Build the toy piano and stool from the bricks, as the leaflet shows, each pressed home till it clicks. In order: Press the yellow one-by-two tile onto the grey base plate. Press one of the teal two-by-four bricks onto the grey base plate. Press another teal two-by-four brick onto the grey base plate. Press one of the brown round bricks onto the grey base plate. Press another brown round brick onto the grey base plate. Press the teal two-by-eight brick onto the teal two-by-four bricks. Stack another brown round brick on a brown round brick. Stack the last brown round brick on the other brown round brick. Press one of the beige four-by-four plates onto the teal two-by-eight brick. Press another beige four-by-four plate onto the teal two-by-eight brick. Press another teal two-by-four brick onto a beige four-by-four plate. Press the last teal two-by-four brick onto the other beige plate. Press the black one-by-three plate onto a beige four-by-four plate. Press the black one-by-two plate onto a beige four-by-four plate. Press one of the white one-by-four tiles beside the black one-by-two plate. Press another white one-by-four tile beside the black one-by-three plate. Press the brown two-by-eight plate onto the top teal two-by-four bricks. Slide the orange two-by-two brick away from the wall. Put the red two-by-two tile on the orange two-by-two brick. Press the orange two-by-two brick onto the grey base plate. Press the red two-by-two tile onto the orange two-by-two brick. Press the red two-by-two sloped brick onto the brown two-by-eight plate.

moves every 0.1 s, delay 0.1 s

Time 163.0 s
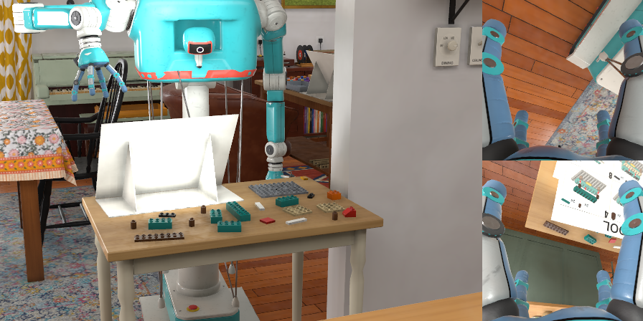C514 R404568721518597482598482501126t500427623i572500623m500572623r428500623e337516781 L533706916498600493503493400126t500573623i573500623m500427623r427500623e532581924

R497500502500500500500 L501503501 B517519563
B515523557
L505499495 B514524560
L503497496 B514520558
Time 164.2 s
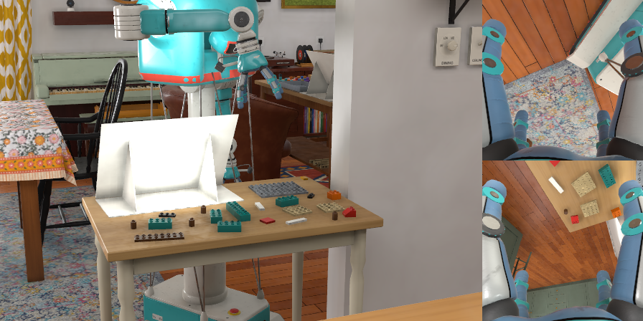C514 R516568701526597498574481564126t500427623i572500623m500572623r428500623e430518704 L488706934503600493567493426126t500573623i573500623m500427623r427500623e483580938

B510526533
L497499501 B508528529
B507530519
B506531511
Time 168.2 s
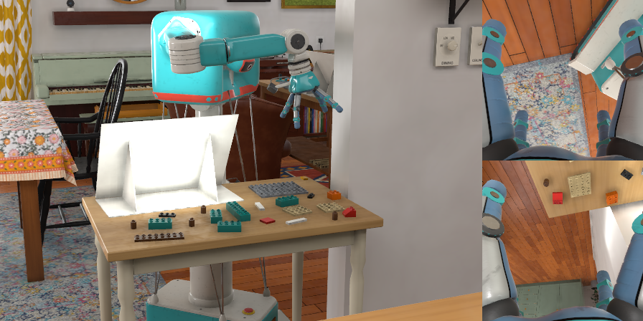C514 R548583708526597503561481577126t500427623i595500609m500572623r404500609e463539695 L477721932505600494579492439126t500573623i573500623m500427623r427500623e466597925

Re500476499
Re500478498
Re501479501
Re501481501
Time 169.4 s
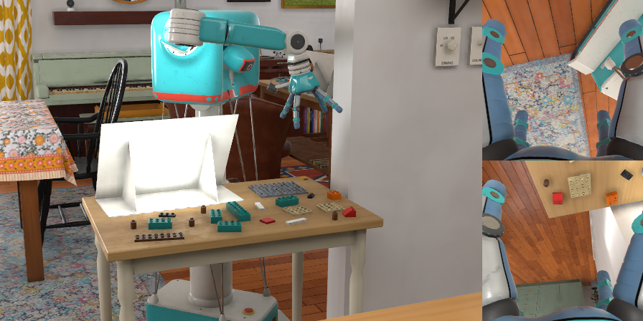C514 R548583708526597503561482577126t500427623i595500609m500572623r404500609e463521695 L477721931505600494579492439126t500573623i573500623m500427623r427500623e466597925

R482503517500484501500t500512500m500488500
R478505521500481501500t500512500m500489500
R479507520500481501500t500509499m500490499
R481509520500481502500t500507500m500490500
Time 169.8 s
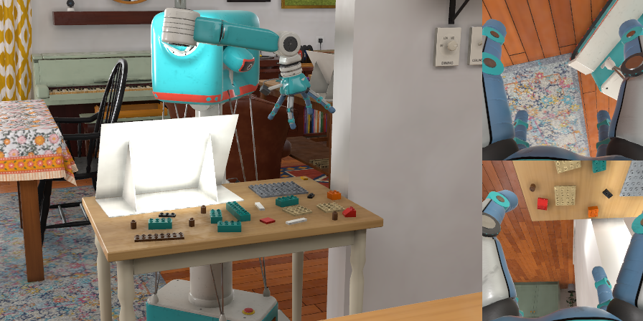C514 R541585715523597508543483589108t500439623i595500609m500561624r404500609e459521695 L477721932505600494579492439126t500573623i573500623m500427623r427500623e466597925

R481509520499481502500t500505500m500489500
R482509520499481501500t500505500m500488500
R483510520500480501500t500506500m500489500
R485510520500481502500t500507500m500489496e501502500
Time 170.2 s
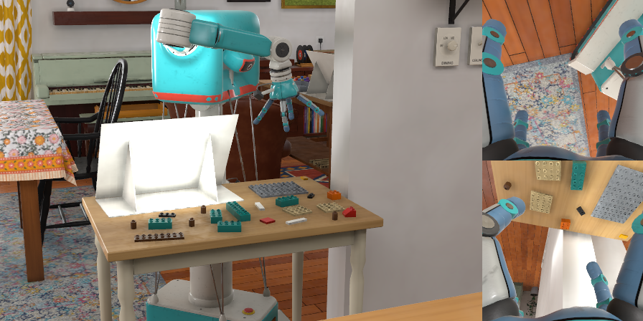C514 R533589724519597513516484597089t500446623i595500609m500549623r404500609e456522694 L477721932505600494579492439126t500573623i573500623m500427623r427500623e466597925

R486510520499481501500t500508500m500488492e504501501
R487510520499481501500t500508500m500488489
R487510520499481501500t500508498m500488491
R488510520499481501500t500508495m500496495
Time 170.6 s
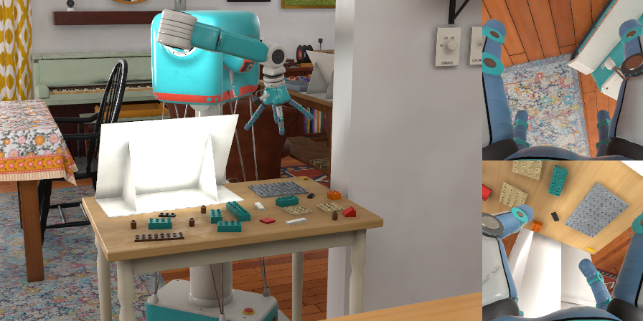C514 R527594733513598516488486598065t500456623i595500609m500534615r404500609e456523694 L477721932505600494579492439126t500573623i573500623m500427623r427500623e466597925

R489510520499481501500t500510492m500496498
R491511520499481501500t500511490m500497499
R492511520499481501500t500510493m500499499
R492511519499481500500t500506499i500500499m500492497r501500501
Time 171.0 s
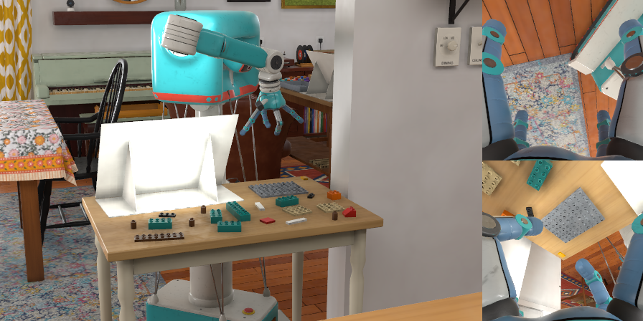C514 R522599742507598517461487591047t500468614i595500609m500528611r404500609e460526694 L477721932505600494579492439126t500573623i573500623m500427623r427500623e466597925

R493510520499481500500t500495503i501500499m500498500r499500500
R494510520499481501500t500498500
R495511519498481500500t500501497
R496511519498481500500t500505497
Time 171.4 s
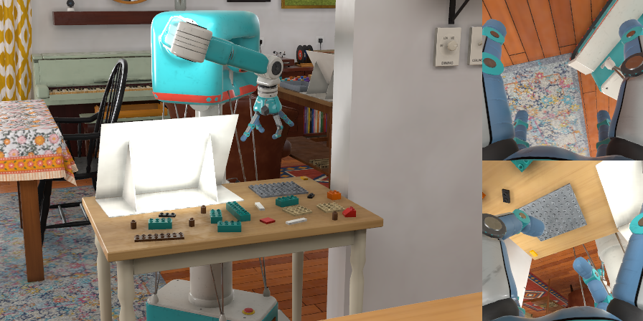C514 R520604750501599516437488577044t500468614i594500610m500526611r404500609e466531695 L477721931505600494579492439126t500573623i573500623m500427623r427500623e466597925

R497511520499481500500t500501498m500498499e521509506
R499510520499481500500t500506496i499500500m500490495r501500501
R500510519499481500500t500501499i502500498m500501500r498500498
R500511519499481500500t500501500r498500498
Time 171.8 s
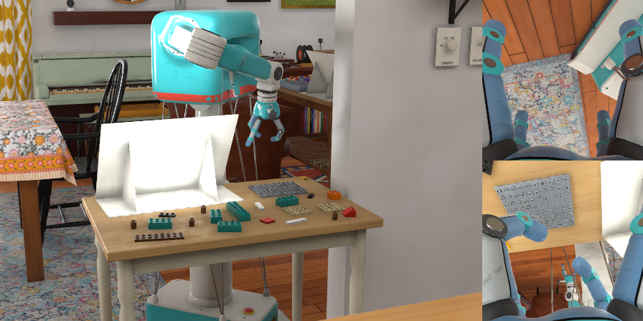C514 R519609758497599514418490556034t500474610i593500611m500521609r405500610e474535697 L477721931505600494579492439126t500573623i573500623m500427623r427500623e466597925

R501512519498481499500i503500497r498500498
R502511520498481499500i503500497
R503511520499481499500i503500497
R504511519499481499500
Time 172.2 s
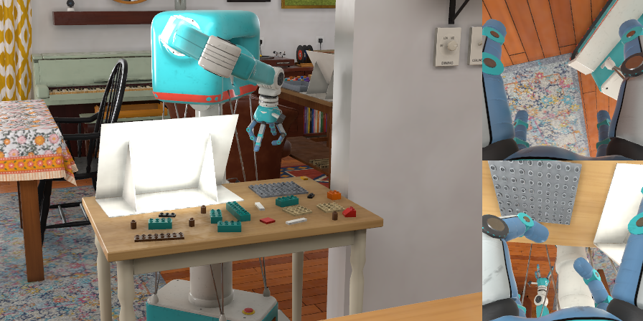C514 R519615767494599510405491530040t500473611i593500611m500526611r405500610e484541702 L477721931505600494579492439126t500573623i573500623m500427623r427500623e466597925

R505511519499481499500
R506511519499481499500
R507511519499481499500
R508511519499481499500e523506518
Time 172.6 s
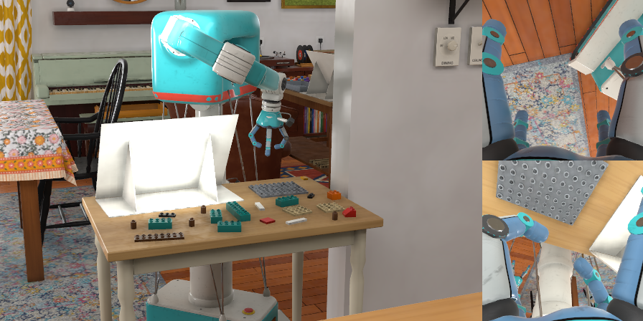C514 R522620775493600507400493502040t500473611i593500611m500526611r405500610e494546708 L477721932505600494579492439126t500573623i573500623m500427623r427500623e466597925

R509512519499481499500
R510512519499481499500
R510511519500481499500
R511511518500481499500
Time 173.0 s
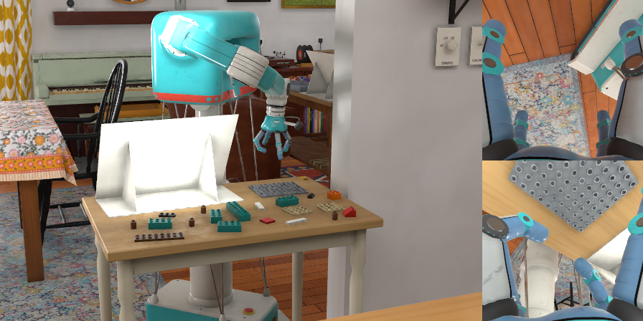C514 R526626783493600503404494474040t500473611i593500611m500527611r405500610e503549716 L477721932505600494579492439126t500573623i573500623m500427623r427500623e466597925

R513512519500481498500
R514512519500481498500
R515512519500481498500
R516512518500481498500
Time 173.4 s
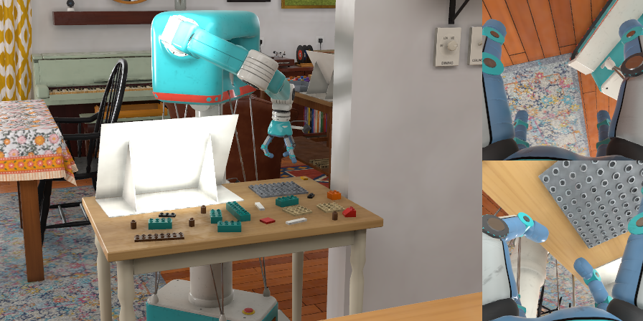C514 R532631791494600501415496447040t500473611i593500611m500527611r405500610e511552725 L477721932505600494579492439126t500573623i573500623m500427623r427500623e466597925

R516512518500481498500
R517512518500481499500
R518512519500481499500
R520512519500481498500
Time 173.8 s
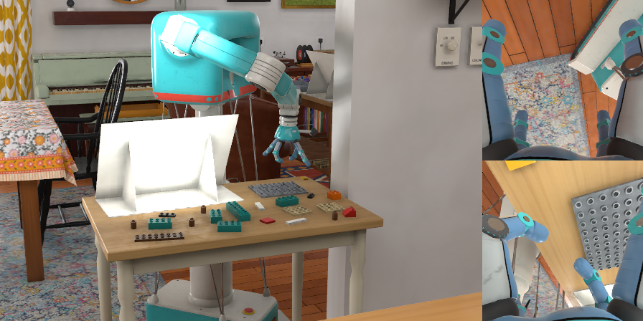C514 R539637799496600500433497426040t500473611i593500611m500527611r405500610e516555735 L477721931505600494579492439126t500573623i573500623m500427623r427500623e466597925

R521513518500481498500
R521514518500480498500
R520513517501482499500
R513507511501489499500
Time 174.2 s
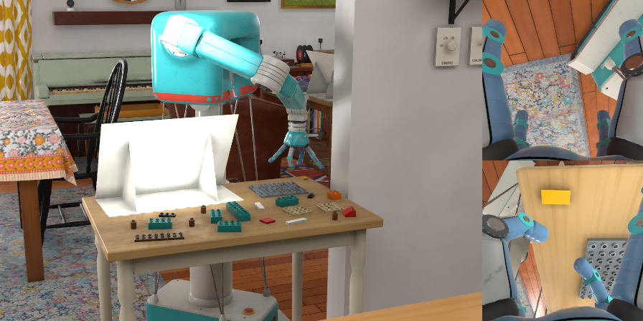C514 R548643807499600499457499410040t500473611i593500611m500527611r405500610e521558747 L477721931505600494579492439126t500573623i573500623m500427623r427500623e466597925

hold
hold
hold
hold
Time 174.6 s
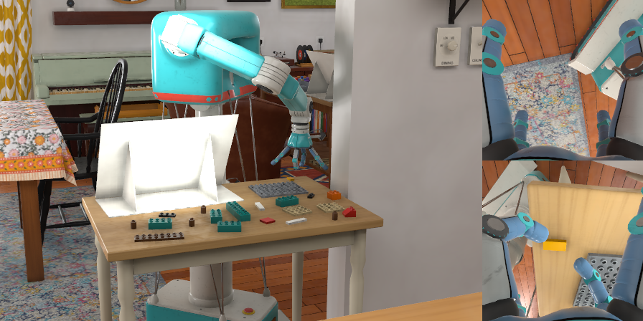C514 R550645808499600500463499407040t500473611i593500611m500527611r405500610e522559751 L477721931505600494579492439126t500573623i573500623m500427623r427500623e466597925

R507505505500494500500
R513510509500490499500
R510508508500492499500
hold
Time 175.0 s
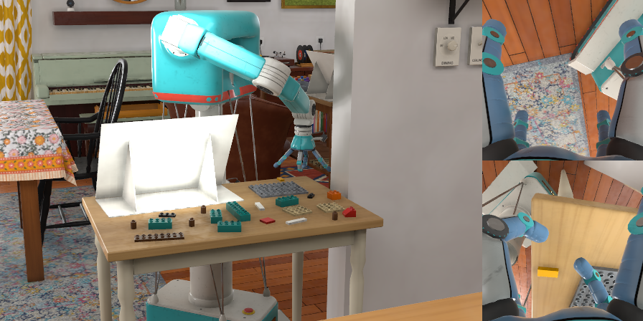C514 R554648811500600500472500404040t500473611i593500611m500527611r405500610e522560754 L477721932505600494579492439126t500573623i573500623m500427623r427500623e466597925

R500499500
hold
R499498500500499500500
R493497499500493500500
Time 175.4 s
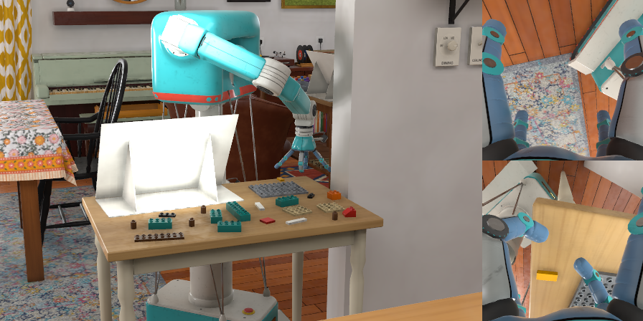C514 R554648811500600500473500404040t500473611i593500611m500527611r405500610e522560755 L477721932505600494579492439126t500573623i573500623m500427623r427500623e466597925

R486495497500487500500
R483495496500484500500
R482497496500483501500
R482498496500483501500
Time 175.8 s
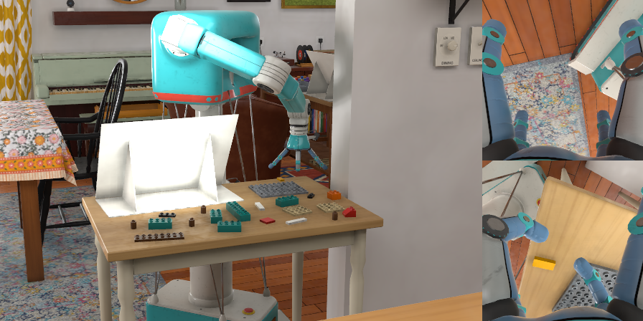C514 R549646810500600500492500400040t500473611i593500611m500527611r405500610e522559752 L477721931505600494579492439126t500573623i573500623m500427623r427500623e466597925

R482499497500483500500
R483499497500483500500
R483500496500484500500
R483501496500484500500
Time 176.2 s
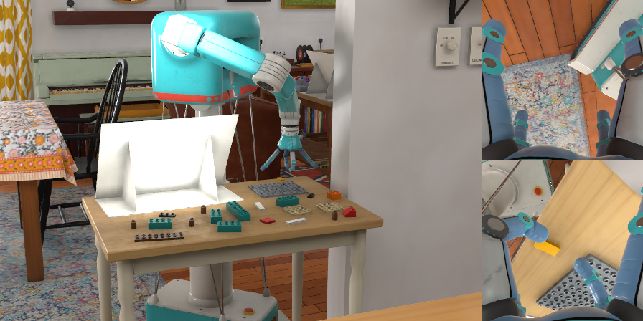C514 R541646808500600500517500402040t500473611i593500611m500527611r405500610e522557749 L477721931505600494579492439126t500573623i573500623m500427623r427500623e466597925

R484503497500485501500
R490502499500491501500
hold
R499499500
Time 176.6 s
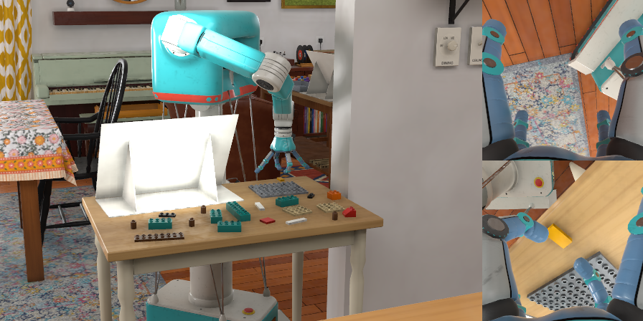C514 R536648807500600500534500406040t500473611i593500611m500527611r405500610e522556747 L477721932505600494579492439126t500573623i573500623m500427623r427500623e466597925

hold
R499500500
R498504501
R496507501
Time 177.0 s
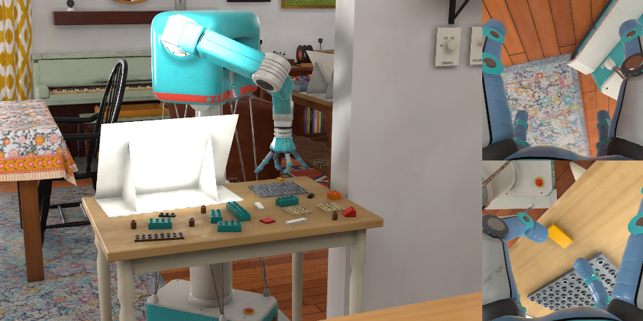C514 R536648807500600500533500406040t500473611i593500611m500527611r405500610e522556747 L477721932505600494579492439126t500573623i573500623m500427623r427500623e466597925

R496508501
R499507500
R500506500
R500506500
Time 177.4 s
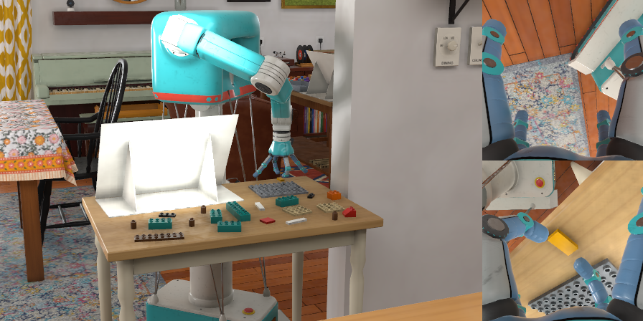C514 R535652808500600500533500406040t500473611i593500611m500527611r405500610e521559748 L477721932505600494579492439126t500573623i573500623m500427623r427500623e466597925

R499504500
R500503500
hold
hold
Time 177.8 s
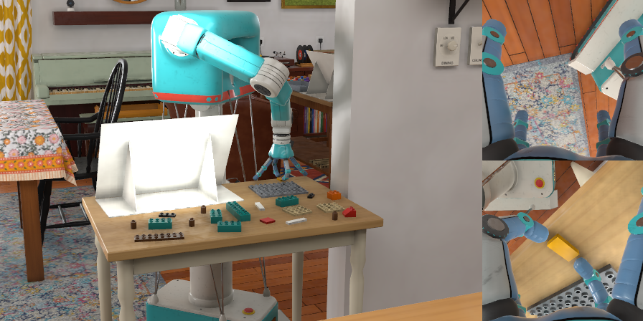C514 R535654808500600500533500406040t500473611i593500611m500527611r405500610e520560749 L477721931505600494579492439126t500573623i573500623m500427623r427500623e466597925

hold
Rt500506500i503500497m500496500
hold
Rm500495500
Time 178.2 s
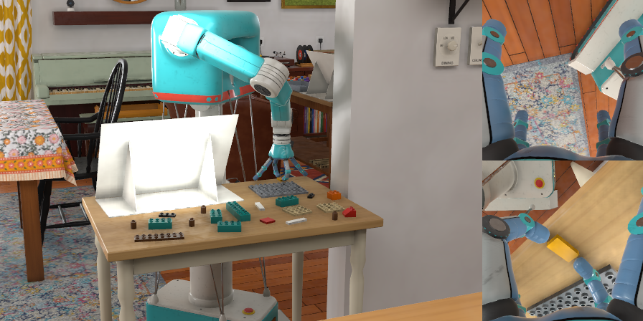C514 R535654808500600500533500406036t500476611i593500611m500525611r405500610e520560749 L477721931505600494579492439126t500573623i573500623m500427623r427500623e466597925

Rt500503500m500495500
Rt500503500m500495500
Rm500495500
Rt500503500m500495500
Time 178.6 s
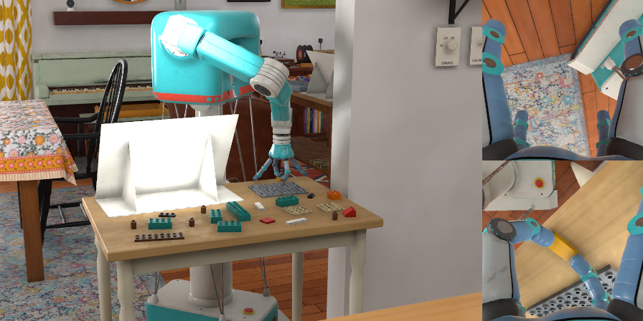C514 R535654808500600500533500406027t500480611i593500612m500520611r405500610e520560749 L477721931505600494579492439126t500573623i573500623m500427623r427500623e466597925

Rt500500499i503500497m500497498r499500499
Rt500502497i501500499m500494496r501500501
Ri498500501r504500503
R499498500t500505498i497500502m500494497r505500504
